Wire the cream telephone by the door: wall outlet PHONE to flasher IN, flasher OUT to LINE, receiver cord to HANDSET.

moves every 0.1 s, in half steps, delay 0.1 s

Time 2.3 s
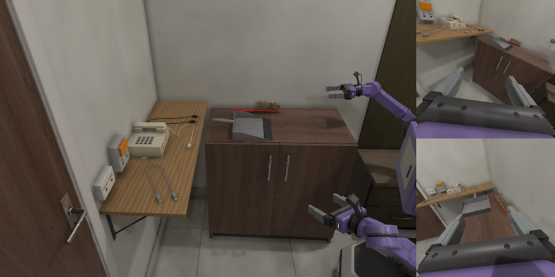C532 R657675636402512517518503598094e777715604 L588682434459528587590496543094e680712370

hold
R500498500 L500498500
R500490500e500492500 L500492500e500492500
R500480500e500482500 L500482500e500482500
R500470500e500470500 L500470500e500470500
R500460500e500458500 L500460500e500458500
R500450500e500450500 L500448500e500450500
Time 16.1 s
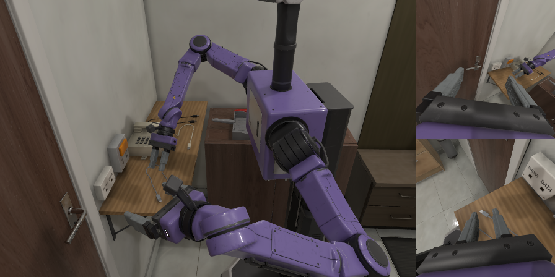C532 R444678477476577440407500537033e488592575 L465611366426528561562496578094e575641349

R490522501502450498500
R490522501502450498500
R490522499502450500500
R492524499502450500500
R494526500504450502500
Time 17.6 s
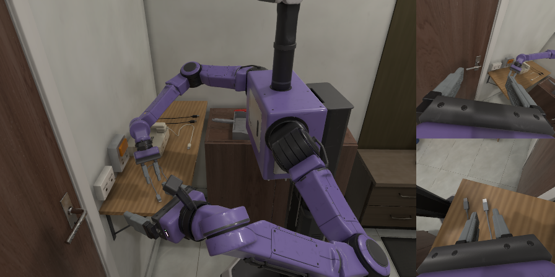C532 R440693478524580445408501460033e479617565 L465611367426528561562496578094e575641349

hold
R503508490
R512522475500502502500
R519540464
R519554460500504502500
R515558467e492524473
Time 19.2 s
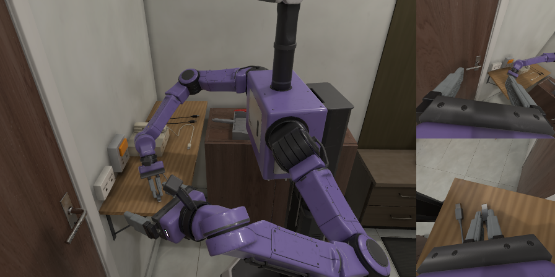C532 R443706470522581445407500462014e477622560 L465611367426528561562496578094e575641349

R500498502
R498488506
R495474512
R492454519
R492442523
R493452519
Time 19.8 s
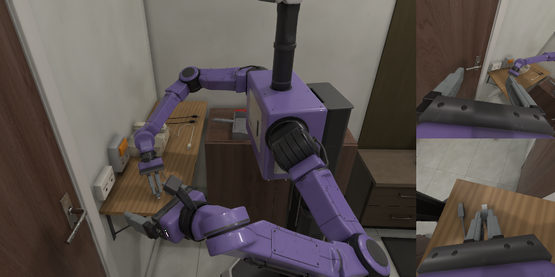C532 R443701472522581445407500463014e477621561 L465611367426528561562496578094e575641349

hold
hold
hold
hold
R500498500
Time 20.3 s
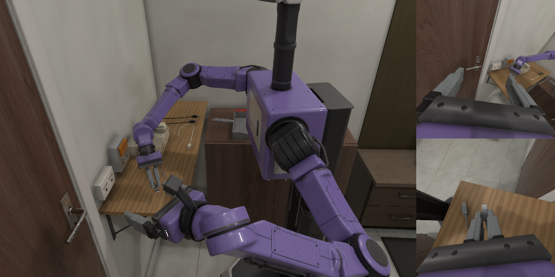C532 R442696474522581445407500462014e478617564 L465611366426528561562496578094e575641349

hold
hold
R500498500
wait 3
Re505512508
Re505522510
R498496500500508500500
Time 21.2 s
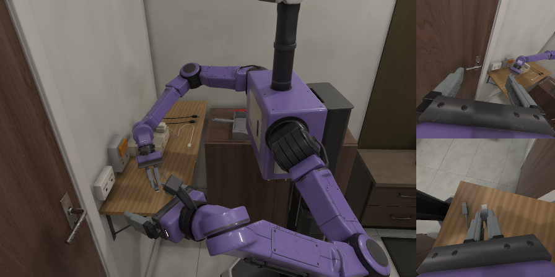C532 R442696474522581445407500462014e478617564 L465611367426528561562496578094e575641349

R496486498500524500500
R492476497500538500500
R490472495500546500500e515482531
R485472493500550500500
R483470491498550500500
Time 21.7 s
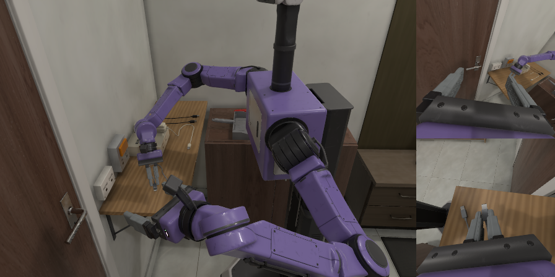C532 R441693474513581443402500478014e480618568 L465611367426528561562496578094e575641349

R479474492498550500500
R479476490500550500500
R475476490500552500500
R475478488500552500500
R473480488500552500500
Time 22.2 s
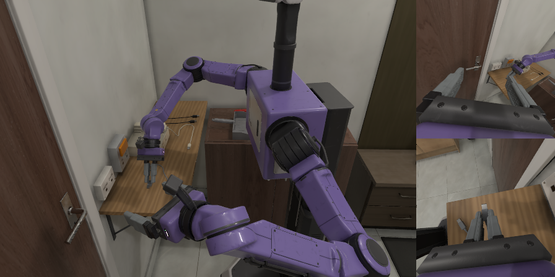C532 R437688472492581441401500513014e481612571 L465611367426528561562496578094e575641349

R475484486500550500500
R471486486500552500500e493440460
R471488486500552500500e490446451
R469490489500552500500
R471492488500552500500
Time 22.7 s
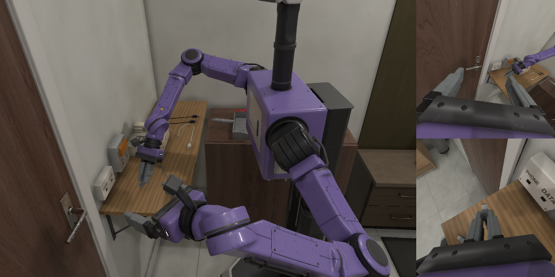C532 R431685469472581448412500547014e480601564 L465611367426528561562496578094e575641349

R471496488498552500500
R469498489498552502500
R469500489498552502500
R471504488500552500500
R471506490500552500500
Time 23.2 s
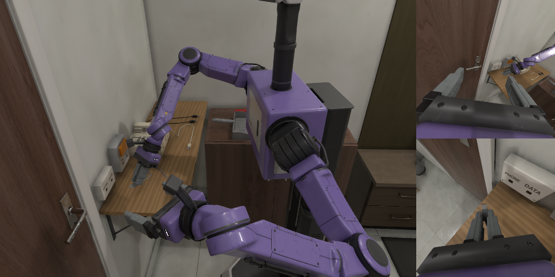C532 R425684467456580460433500574014e478599556 L465611367426528561562496578094e575641349

R473510490500552500500
R475512492500552502500
R477516494500552500500
R476516496500550500500
R476514498500550500500
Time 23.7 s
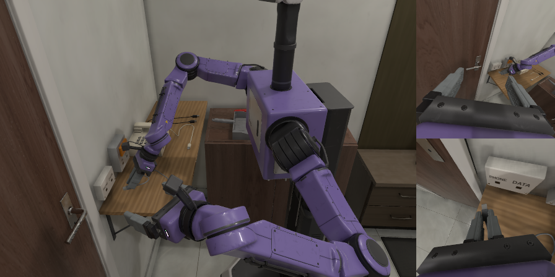C532 R420686465445580479464500593014e475601546 L465611367426528561562496578094e575641349

R474514500500550502500
R474512502500552502500
R468510505500546500500
R462508505500534500500
R462504503500520500500
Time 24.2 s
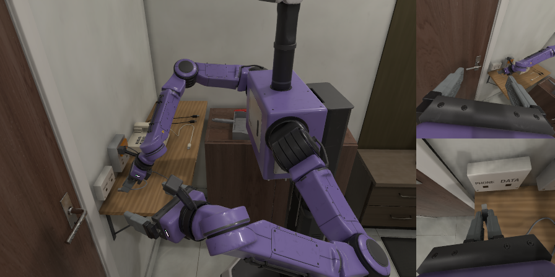C532 R414689465441580499498500600014e474604534 L465611367426528561562496578094e575641349

R474502502500510500500
hold
hold
hold
hold
R490500501
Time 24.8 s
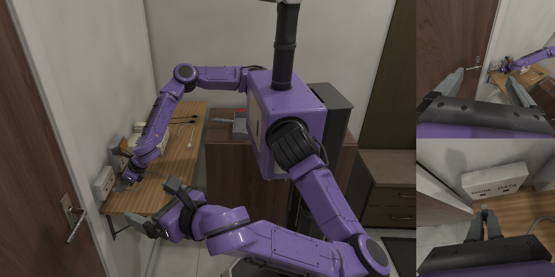C532 R409690465441580504508500600014e474607530 L465611367426528561562496578094e575641349

R480502502
R474502504
R472502504
R476500502
R480500502
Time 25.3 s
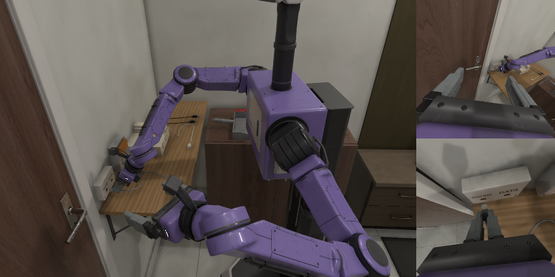C532 R406690466441581505508500600014e474608530 L465611367426528561562496578094e575641349

R484498501
R486498501
R486498501
R488500501
hold
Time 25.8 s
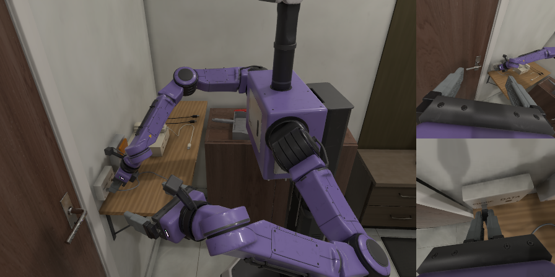C532 R403690466441581505508500600014e474610529 L465611367426528561562496578094e575641349

hold
R492500501
hold
hold
hold
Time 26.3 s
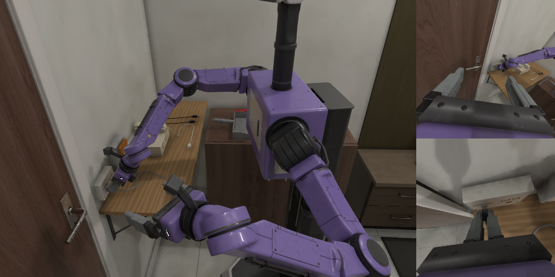C532 R402690466441581505508500600014e474610528 L465611367426528561562496578094e575641349

hold
R488500501
R480500502
R474500502
R470500502
R470500502
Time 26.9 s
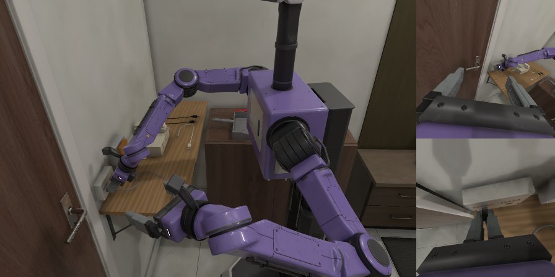C532 R401690466442581504508500600014e474611528 L466611367426528561562496578094e575641349

R476500502
R490500501
R498500502
R504500500
R506500500
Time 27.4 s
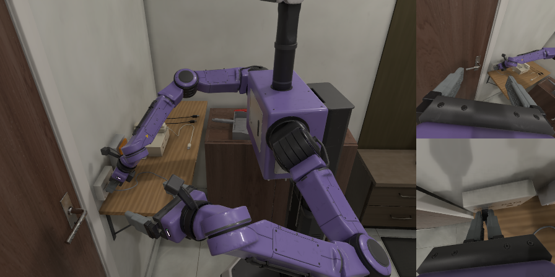C532 R400690466442581505508500600014e474611528 L465611367426528561562496578094e575641349

hold
hold
hold
R504498500500500500518
hold
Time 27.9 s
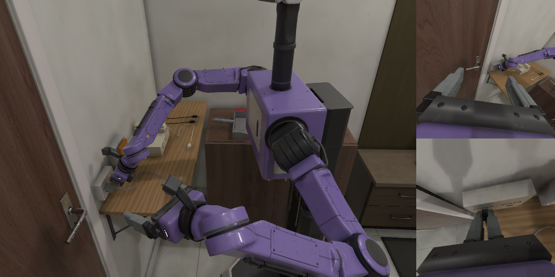C532 R400690466441580504508500600014e474610528 L465611367426528561562496578094e575641349

hold
hold
R504498500
R518478501
R534458499500498500500
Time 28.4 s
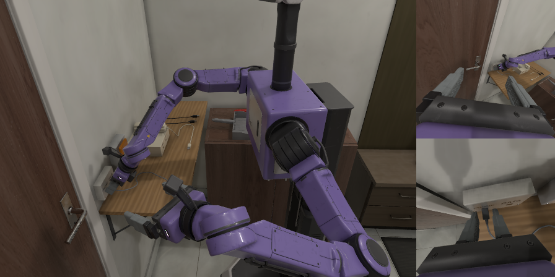C532 R401690466441580504508500600032e474610528 L465611367426528561562496578094e575641349

R544448496500486500500
R544450496500474500500
R542462495500462498500
R538472497502456498500
R538480499502452498500
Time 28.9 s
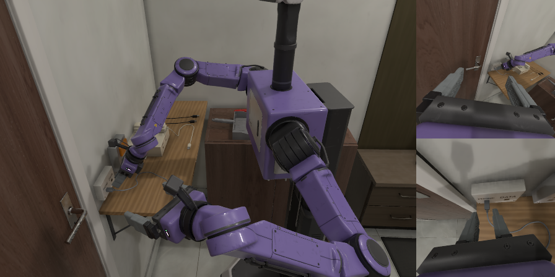C532 R409681465441580496493500600032e474602535 L465611366426528561562496578094e575641349

R538486503500450500500
R541494505500450500500
R541498509500450500500
R541504511500452498500
R541506511500452498500
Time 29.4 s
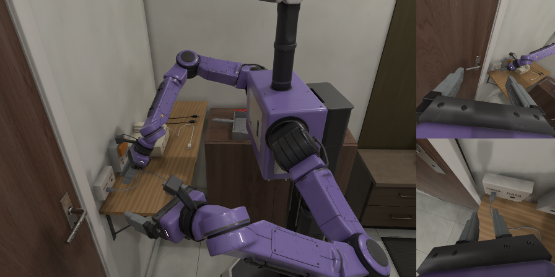C532 R417679466445580477460499592032e476599548 L465611367426528561562496578094e575641349

R541508511500452498500
R541508511500450498500
R541506513500450498500
R541506513500450500500
R543506513500452500500
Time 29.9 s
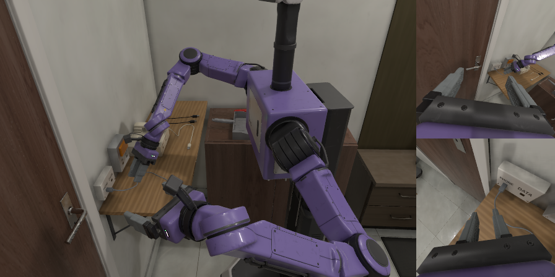C532 R425680468457581460431499573032e478599559 L465611367426528561562496578094e575641349

R543508515500452500500
R543508515500452498500
R543508515500450498500
R545508514500450498500
R545508514500450500500
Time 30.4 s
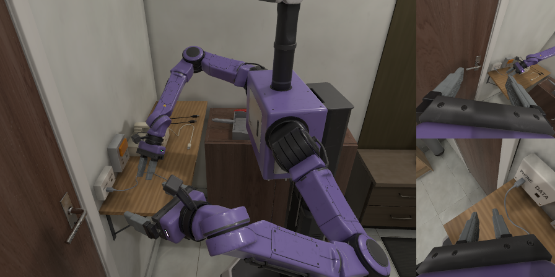C532 R434682471473581449411500546032e481600567 L465611367426528561562496578094e575641349

R545508514500450500500
R545508516500450500500
R545506514500450500500
R545508516500450500500
R543508516500450500500
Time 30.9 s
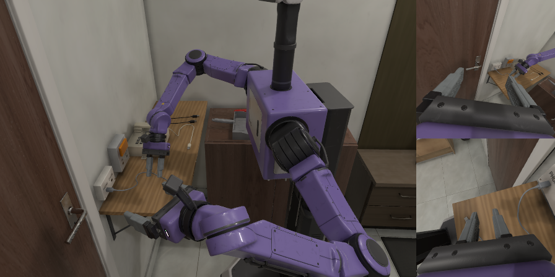C532 R443683474492582443401499514032e484606574 L465611367426528561562496578094e575641349

R544508518500450498500
R544512518500450498500
R542514517500450500500
R538522517500450500500
R533528515500454500500
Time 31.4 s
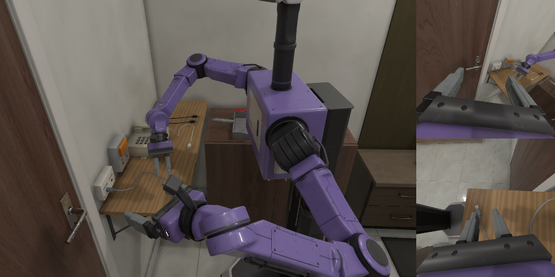C532 R451686478512582443402500479032e485611577 L465611367426528561562496578094e575641349

R525538512500462500500
R519542508500474500500
R510534505
R506520502
hold
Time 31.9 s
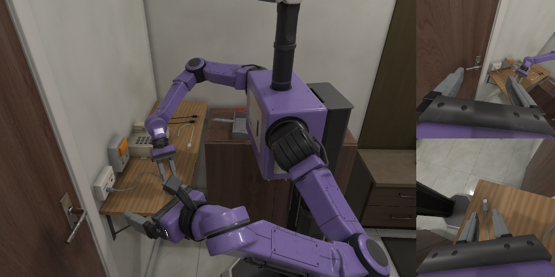C532 R456693480523582447409500459032e484615575 L465611367426528561562496578094e575641349

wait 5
R498500500
hold
hold
hold
R509516485500508500500
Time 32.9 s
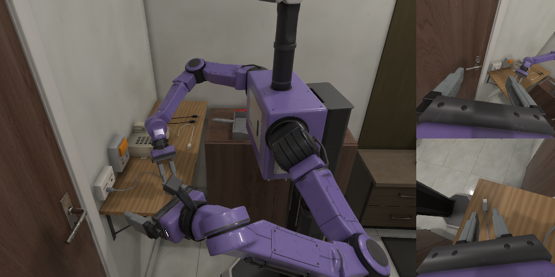C532 R456693480523582447409500459032e483616575 L465611367426528561562496578094e575641349

R518532472500514500500
R523552464500520498500
R519558466500520498500
R512556477
R507546487500508500500
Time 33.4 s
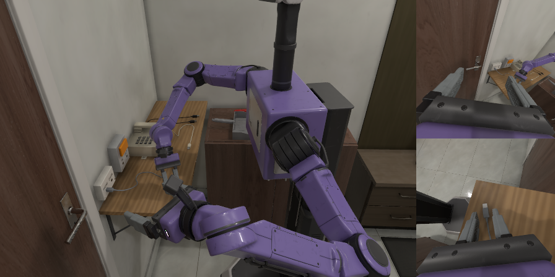C532 R459701474519582445405501468032e482618572 L465611366426528561562496578094e575641349

R503528494
hold
R500504500
hold
hold
R500500500500500500468
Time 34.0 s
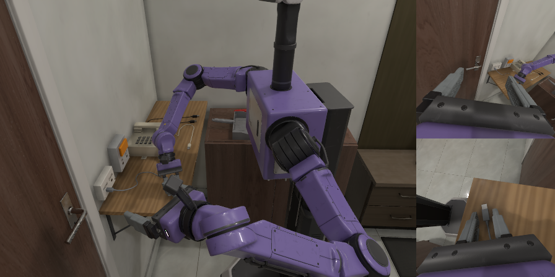C532 R459706473517582445405500470032e481621571 L465611367426528561562496578094e575641349

hold
hold
hold
R498494504
R497482510
R493464517e507472517
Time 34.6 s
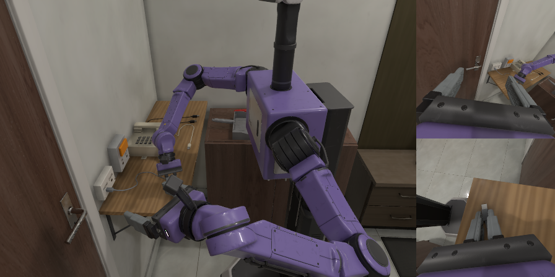C532 R459706473517582445405500470014e481621571 L465611367426528561562496578094e575641349

R494446523
R496446520
R497462514
hold
hold
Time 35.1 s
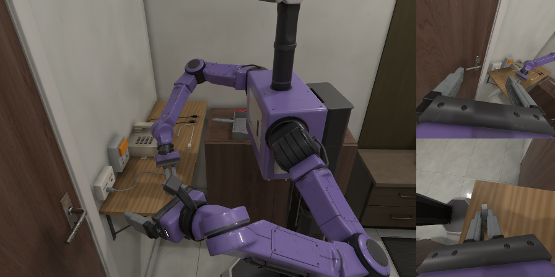C532 R458697477517582445404500470014e483616574 L465611367426528561562496578094e575641349

hold
hold
R494488502500516500500
R486480505500532500500
R479476512500544500500
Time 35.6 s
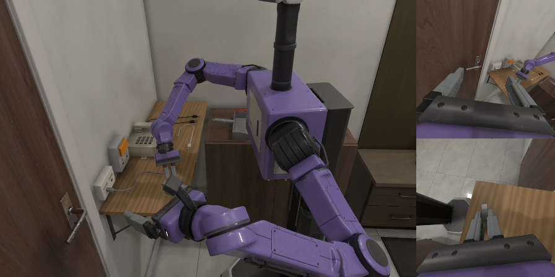C532 R458696477517582445404501472014e484615575 L465611367426528561562496578094e575641349

R473480516500546500500
R468484521500548500500
R466490523500548500500
R464494525500548502500
R464496525500548502500
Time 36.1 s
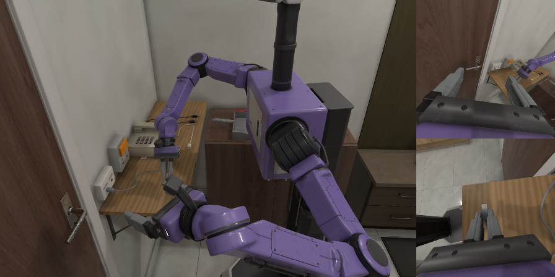C532 R452692480499582443400501503014e487610579 L465611367426528561562496578094e575641349

R464496527500548502500
R464496527500550500500
R464496527500550500500
R464498527500550500500
R464498529500550500500
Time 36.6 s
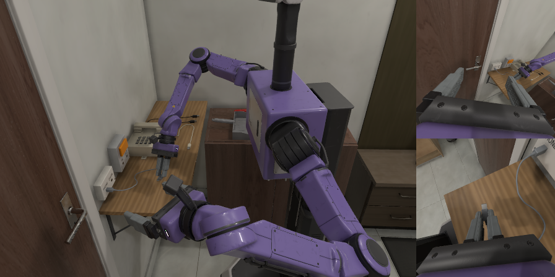C532 R445692485479582446407500536014e488605581 L465611367426528561562496578094e575641349

R462496529500550500500
R464496529500550500500
R462496529498550500500
R464496531498550502500
R464498531500550502500
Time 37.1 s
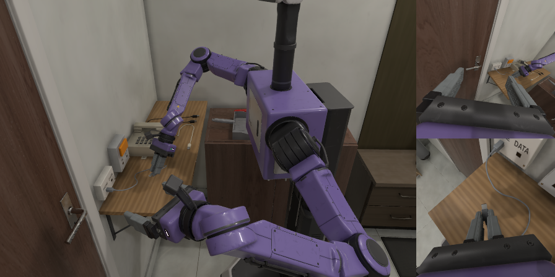C532 R438691491463582456424500565014e489606582 L465611367426528561562496578094e575641349

R466496531500550502500
R466496531500550500500
R466496531500550500500
R466498531500548500500
R466498531500548500500
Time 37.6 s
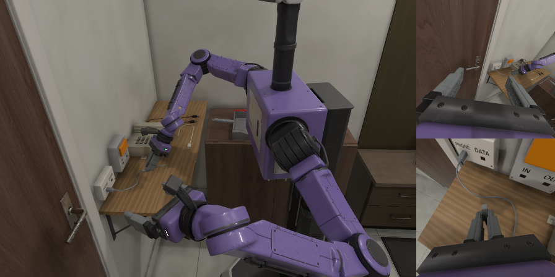C532 R431691497450582471451500587014e489608582 L465611367426528561562496578094e575641349

R466498529500548500500
R466498529500550500500
R466498527500550502500
R466498525502550502500
R464496521502546502500
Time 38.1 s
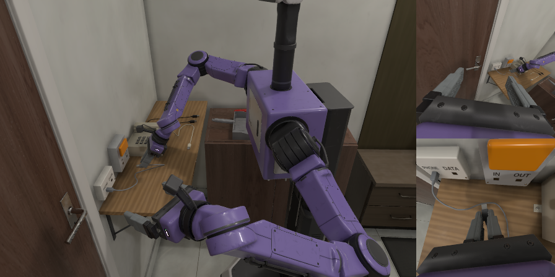C532 R424690503443582490483501599014e486609578 L465611367426528561562496578094e575641349

R459498517500536500500
R455498514500526500500
R465500509
hold
hold
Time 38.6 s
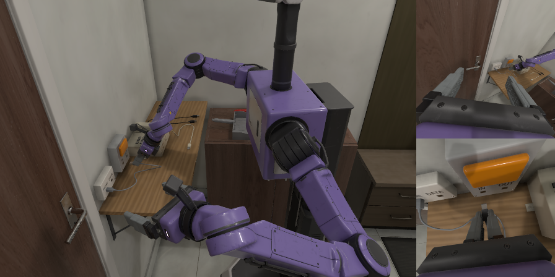C532 R416690507442581504507500600014e482609572 L465611366426528561562496578094e575641349

hold
hold
R492500503
R482500503
R474500504498500498500
R472500502
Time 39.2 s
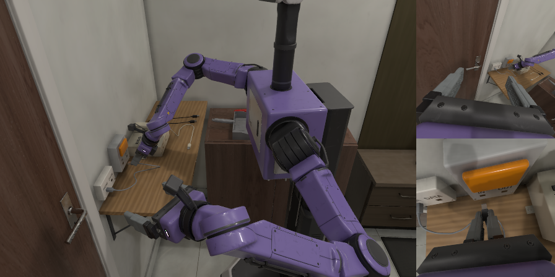C532 R414690507442581505508500600014e482609571 L465611367426528561562496578094e575641349

R474500502
R480500502500500500500
R484500501
R486500501
R486500501
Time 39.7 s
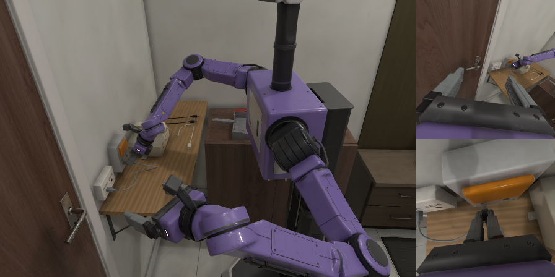C532 R409690508443582504508501600014e481610570 L465611367426528561562496578094e575641349

R488500501
hold
hold
hold
R484500503
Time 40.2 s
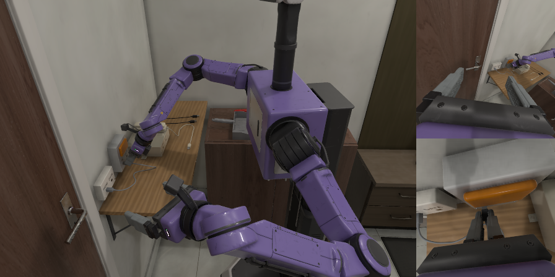C532 R408690507443582504508501600014e481610569 L465611367426528561562496578094e575641349

R476500504
R472500504
R470500504
R470500504
R478500502
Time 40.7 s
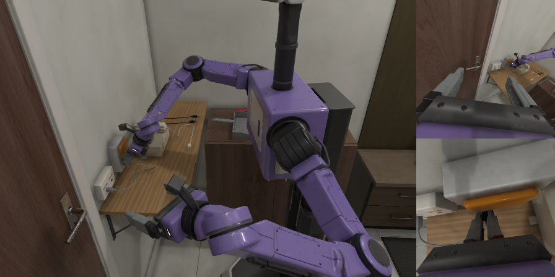C532 R406690508444583504508500600014e480611568 L466611366426528561562496578094e575641349

R490500501
R498500502
R504500502
R506500500
hold
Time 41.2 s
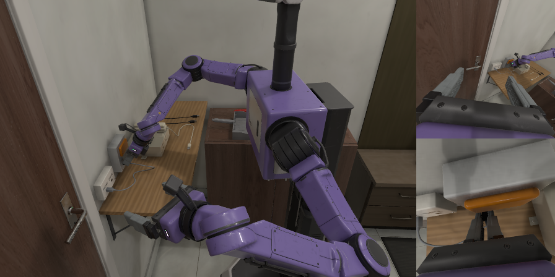C532 R406690508443582504508500600014e480611569 L465611367426528561562496578094e575641349

hold
hold
R502498500
hold
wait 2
R502498500500500500518
